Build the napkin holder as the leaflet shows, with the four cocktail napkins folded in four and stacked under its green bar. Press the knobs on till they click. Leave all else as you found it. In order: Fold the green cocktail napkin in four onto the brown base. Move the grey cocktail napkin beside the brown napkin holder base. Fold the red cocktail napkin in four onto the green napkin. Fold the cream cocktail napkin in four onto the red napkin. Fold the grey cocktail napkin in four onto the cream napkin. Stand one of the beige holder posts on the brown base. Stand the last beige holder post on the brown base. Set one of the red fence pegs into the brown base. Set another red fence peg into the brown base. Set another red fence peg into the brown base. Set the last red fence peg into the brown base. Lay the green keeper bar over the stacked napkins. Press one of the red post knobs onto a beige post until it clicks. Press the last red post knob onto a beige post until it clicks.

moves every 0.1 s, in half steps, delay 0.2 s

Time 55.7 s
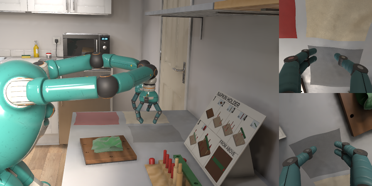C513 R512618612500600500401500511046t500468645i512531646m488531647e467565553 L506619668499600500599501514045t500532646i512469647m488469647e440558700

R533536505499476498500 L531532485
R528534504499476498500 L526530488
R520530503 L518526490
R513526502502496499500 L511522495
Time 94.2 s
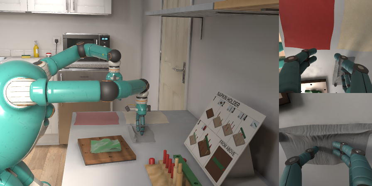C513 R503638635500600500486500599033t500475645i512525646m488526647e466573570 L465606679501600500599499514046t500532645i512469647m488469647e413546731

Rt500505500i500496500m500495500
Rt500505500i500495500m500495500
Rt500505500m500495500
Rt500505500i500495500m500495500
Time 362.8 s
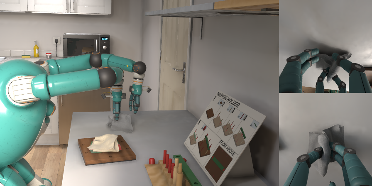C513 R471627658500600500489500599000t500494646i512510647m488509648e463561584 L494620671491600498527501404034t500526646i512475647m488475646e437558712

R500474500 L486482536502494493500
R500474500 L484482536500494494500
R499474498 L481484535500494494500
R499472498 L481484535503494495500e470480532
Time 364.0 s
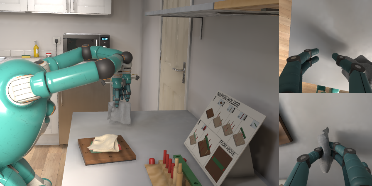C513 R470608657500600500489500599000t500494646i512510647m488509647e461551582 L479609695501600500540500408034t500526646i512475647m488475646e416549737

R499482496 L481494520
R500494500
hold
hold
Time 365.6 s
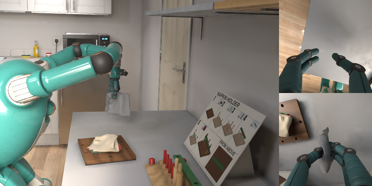C513 R469593635500600500482500598000t500494646i512510647m488509647e461544561 L463606706500600500542500409034t500526646i512475647m488475646e401548747

R502494416500494500500e486498419 L483500507
R500496416e483500422 L485500506
R500496416498496501500e479502423 L485500506
R502494416498494501500e475504424 L485500506
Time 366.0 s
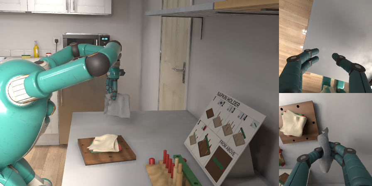C513 R469591620500600500478500598000t500494646i512510647m488509647e459543548 L459606708500600500542500409034t500526646i512475647m488475646e398548749

R502496416498494501500e472506425 L485500506
R504496415500494500500e468508428 L487500506
R506498415500494500500e464510427 L488500503
R507500412498494501500e459506431 L492500502
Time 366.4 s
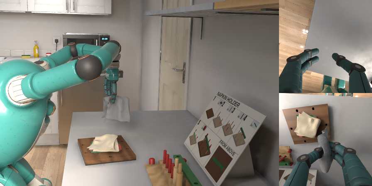C513 R469590599500600500473500596000t500494646i512510647m488509647e452544527 L456606709500600500542500409034t500526646i512475647m488475646e395548750

R509500412498494501500 L495500504
R511502411498492501500
R514502408500492500500
R514502408500492500500
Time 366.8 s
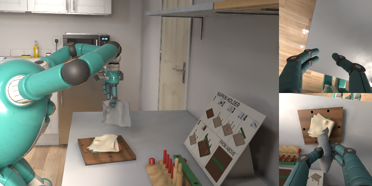C513 R471590583500600500469500595000t500494646i512510647m488509647e444546516 L455606710500600500543500409034t500526646i512475647m488475646e393548751

R515502410498494501500
R514506412498494501500
R513508417498494501500 L500500500
R514512427
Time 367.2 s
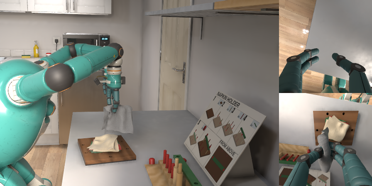C513 R474591563500600500464500593000t500494646i512510647m488509647e434548504 L455606710500600500542500409034t500526646i512475647m488475646e393548751

R514518435500498500500
R514524442
R515526445
R516526447
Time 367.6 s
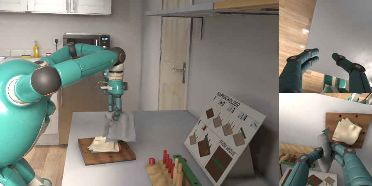C513 R477594548500600500462499592000t500494646i512510647m488509647e424550497 L455606710500600500542500409034t500526646i512475647m488475646e393548751

R514526448
R514524450
R513524452498500501500
R508514471
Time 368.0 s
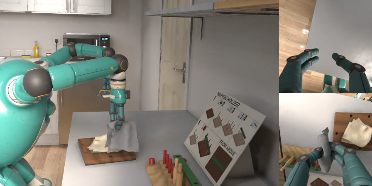C513 R480600535500600501462499592000t500494646i512510647m488509647e418551493 L455606710500600500542500409034t500526646i512475647m488475646e393548751

R503504489
hold
hold
hold
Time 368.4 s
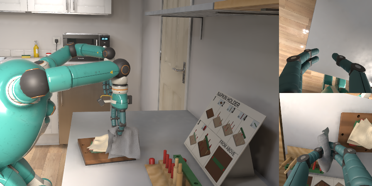C513 R481602531500600500462500592000t500494646i512510647m488509647e417552493 L455606710500600500542500409034t500526646i512475647m488475646e393548751

hold
hold
hold
hold
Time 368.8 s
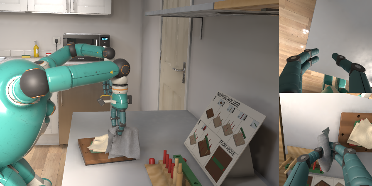C513 R481602531500600500462500592000t500494646i512510647m488509647e417552493 L455606710500600500542500409034t500526646i512475647m488475646e393548751

hold
hold
hold
hold
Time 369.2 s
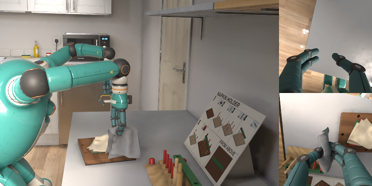C513 R481602531500600500462500592000t500494646i512510647m488509647e417552493 L455606710500600500542500409034t500526646i512475647m488475646e393548751

R495514506499500498500
R493530512498500499500
R492536515498500499500
R494534514498500499500
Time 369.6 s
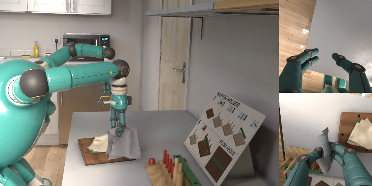C513 R481604532500600499462501592000t500494646i512510647m488509647e417552493 L455606710500600500542500409034t500526646i512475647m488475646e393548751

R492530515498500499500
R489526520498500499500
R488520524495500497500
R488514531495500497500
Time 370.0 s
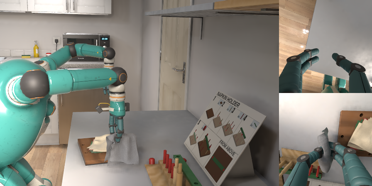C513 R479612536501600497462503592000t500494646i512510647m488509647e418553493 L455606710500600500542500409034t500526646i512475647m488475646e393548751

R486508536495500497500
R486504536495500497500
R486504536493500498500
R486504536493500498500e523496514
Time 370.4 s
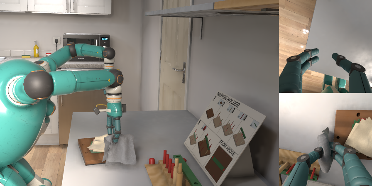C513 R476614543503600493462508592000t500494646i512510647m488509647e421553494 L455606710500600500542500409034t500526646i512475647m488475646e393548751

R484504538495500497500
R484502538495500497500
R484504536493500498500
R486502536493500498500
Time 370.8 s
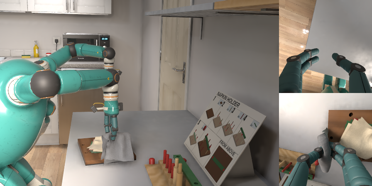C513 R473615550505599488462513592000t500494646i512510647m488509647e426553497 L455606710500600500542500409034t500526646i512475647m488475646e393548751

R486502536493500498500
R486502536493500496500
R484502538493500496500
R484504536493498498500
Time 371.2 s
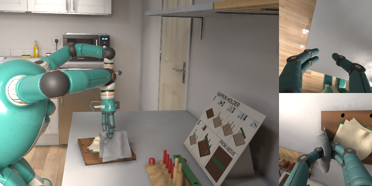C513 R470615557507598483463518591000t500494646i512510647m488509647e430553500 L455606710500600500542500409034t500526646i512475647m488475646e393548751

R486504536493500498500
R487504533493500498500e532496532
R488506531493500496500
R489506526493500496500
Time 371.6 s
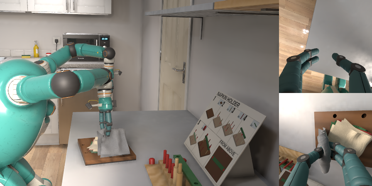C513 R466616566510597477463525589000t500494646i512510647m488509647e440554507 L455606710500600500542500409034t500526646i512475647m488475646e393548751

R488508524493500496500
R488510524491500497500
R490510524491500497500
R492508523493500498500
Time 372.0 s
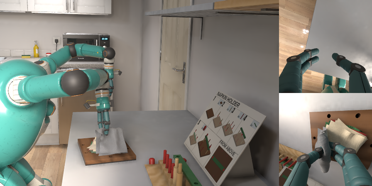C513 R464618571513595470464532587000t500494646i512510647m488509647e446554514 L455606710500600500542500409034t500526646i512475647m488475646e393548751

R491508519495500497500
R491510519495500497500
R492510517496500499500
R494508516496500499500
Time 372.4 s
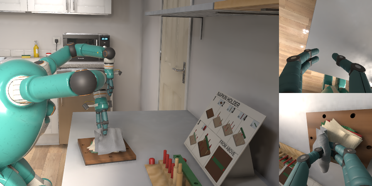C513 R462620575515593466464537586000t500494646i512510647m488509647e451556521 L455606710500600500542500409034t500526646i512475647m488475646e393548751

R494508514496500499500
R492508517496500499500
R494510516498500499500
R494510514498500499500
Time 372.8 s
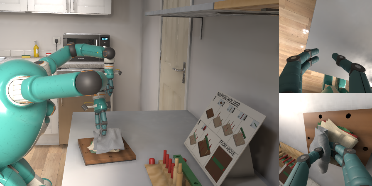C513 R461621579515591463465540584000t500494646i512510647m488509647e455557526 L455606710500600500542500409034t500526646i512475647m488475646e393548751

R493508512e508494521
R495506512e506490519
R498504509499500498500
hold
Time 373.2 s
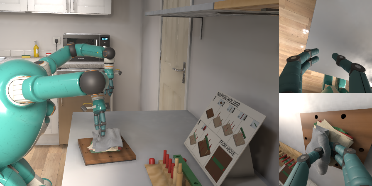C513 R460623581516591461465542584000t500494646i512510647m488509647e457557530 L455606710500600500542500409034t500526646i512475647m488475646e393548751

R500500500500500500500
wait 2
Rt500519490m500484493
Rt500509493i500493496m500492495
Rt500491498i500507499m500507498
R498500501t500478500i500517500m500517500
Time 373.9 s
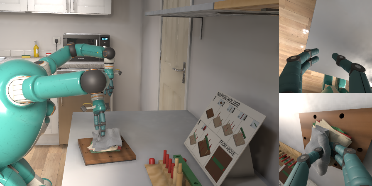C513 R460623582516591461465542584000t500494646i512510647m488509647e457556531 L455606710500600500542500409034t500526646i512475647m488475646e393548751

Rt500476501i500519501m500520501
Rt500484501m500514501
Rt500494500i500506500m500506500
Ri500501500
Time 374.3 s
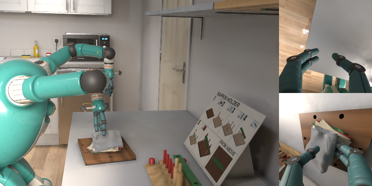C513 R459623582516591461465542584038t500472646i512527647m488527647e457556531 L455606710500600500542500409034t500526646i512475647m488475646e393548751

hold
R501500502
R499500504
R498500507
R498498507
R498498507502500501500
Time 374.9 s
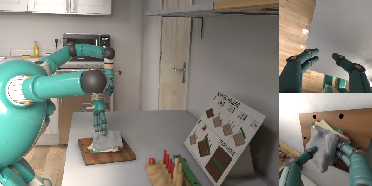C513 R459623582516591461465542584040t500470646i512528647m488528647e458556532 L455606710500600500542500409034t500526646i512475647m488475646e393548751

R496498507
R496500507505500503500
R497500509507500504500
R497500509512500505500
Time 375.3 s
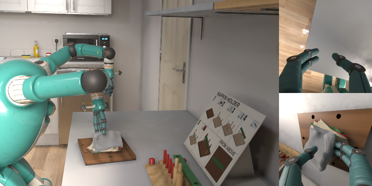C513 R459623584516591462465541584040t500470646i512528647m488528647e458556533 L455606710500600500542500409034t500526646i512475647m488475646e393548751

R495498512512500505500
R493498512512500505500
R494498514514500504500
R492498517514500506500
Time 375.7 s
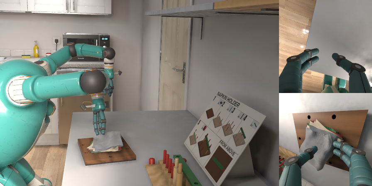C513 R458623586513594469464534587040t500470646i512528647m488528647e457557531 L455606710500600500542500409034t500526646i512475647m488475646e393548751

R491496519512500507500
R492492521512500505500
R492488521514500504500
R491482519514500506500
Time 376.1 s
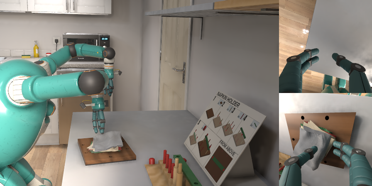C513 R456622591508597479463522590040t500470646i512528647m488528647e456557528 L455606710500600500542500409034t500526646i512475647m488475646e393548751

R492476517512500507500
R494466514512500505500
R495458512514500504500
R498454507514500506500
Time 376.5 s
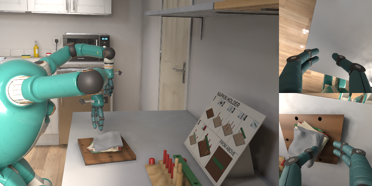C513 R454618595504599489462512592040t500470646i512528647m488528647e455555526 L455606710500600500542500409034t500526646i512475647m488475646e393548751

R499456502515500508500e478478475
R500474500510500505500e485486484
R500492500
hold
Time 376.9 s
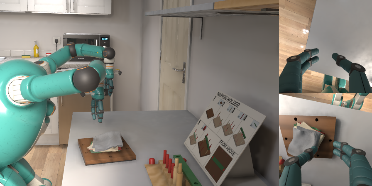C513 R453609597501600498462502592040t500470646i512528647m488528647e452552522 L455606710500600500542500409034t500526646i512475647m488475646e393548751

R500500500
R502498499500502500500
R513490494500512500500
R524482489500522500500
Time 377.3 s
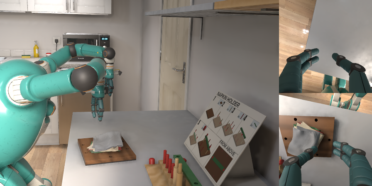C513 R453608597500600500462500593040t500470646i512528647m488528647e451552522 L455606710500600500542500409034t500526646i512475647m488475646e393548751

R529478485500526500500
R531478485500526500500
R533480484500526500500
R535482483500528500500
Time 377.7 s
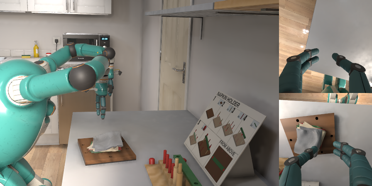C513 R459604594500600500479500598040t500470646i512528647m488528647e449551519 L455606710500600500542500409034t500526646i512475647m488475646e393548751

R539488478500530500500
R542492473499534498500
R545496470499536498500
R547498469500536500500
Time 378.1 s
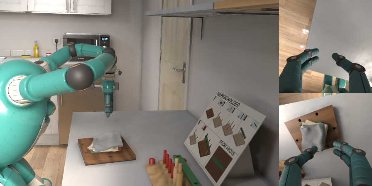C513 R466601590500600500498500600040t500470646i512528647m488528647e448550518 L455606710500600500542500409034t500526646i512475647m488475646e393548751

R549500469500536500500
R549500469500536500500e494496495
R549500469500536500500
R547500469499536498500
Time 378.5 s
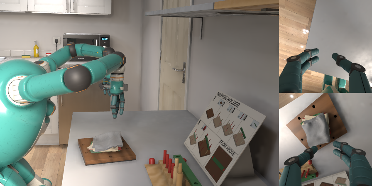C513 R477601583500600500525500597040t500470646i512528647m488528647e446551515 L455606710500600500542500409034t500526646i512475647m488475646e393548751

R547500469498536499500
R549500469500534500500
R549500469500534500500
R547500469500536500500
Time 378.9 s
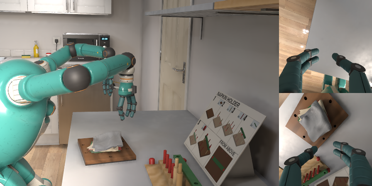C513 R488601576500600500553500585040t500470646i512528647m488528647e446551515 L455606710500600500542500409034t500526646i512475647m488475646e393548751

R547500469499536498500
R549500469499536498500
R549498469500536500500
R547498469500534500500
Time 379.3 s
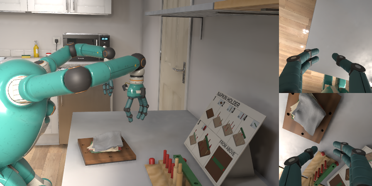C513 R499600569500600500574500568040t500470646i512528647m488528647e447552516 L455606710500600500542500409034t500526646i512475647m488475646e393548751

R547500469499534498500
R547500469499536498500e511496516
R549500469500536500500
R549498469500536500500
